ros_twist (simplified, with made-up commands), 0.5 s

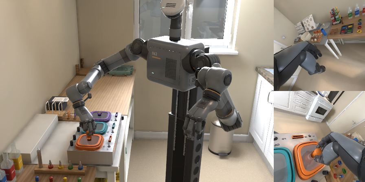R 505 -179 1014, -1 -1 -100, 11 99 -1, 24, tips 17 26 123, 25 67 125, 6 67 124, -13 41 61. L 455 435 1240, 0 -1 -100, -100 -1 0, 36, tips 17 -20 124, 26 -73 124, 6 -73 124, -13 -40 67. Base. Camera 1254 956 1767, -65 -67 -36, -72 69 1

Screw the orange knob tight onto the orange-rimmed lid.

right_twist: {linear: {x: -0.003, y: 0.004, z: -0.002}, angular: {x: 0.00, y: 0.00, z: -2.01}}
right_gripper: {position: 0.009}
right_thumb: {thumb_x: 0.000, thumb_y: 0.000, thumb_z: 0.000}
right_index: {index_x: 0.000, index_y: 0.000, index_z: 0.000}
right_middle: {middle_x: 0.000, middle_y: 0.000, middle_z: 0.000}
right_ring: {ring_x: 0.000, ring_y: 0.000, ring_z: 0.000}
left_twist: {linear: {x: 0.000, y: 0.000, z: 0.000}, angular: {x: 0.00, y: 0.00, z: 0.00}}
left_gripper: {position: 0.037}
left_thumb: {thumb_x: 0.000, thumb_y: 0.000, thumb_z: 0.000}
left_index: {index_x: 0.000, index_y: 0.000, index_z: 0.000}
left_middle: {middle_x: 0.000, middle_y: 0.000, middle_z: 0.000}
left_ring: {ring_x: 0.000, ring_y: 0.000, ring_z: 0.000}
cmd_vel: {linear: {x: 0.000, y: 0.000}, angular: {z: 0.000}}
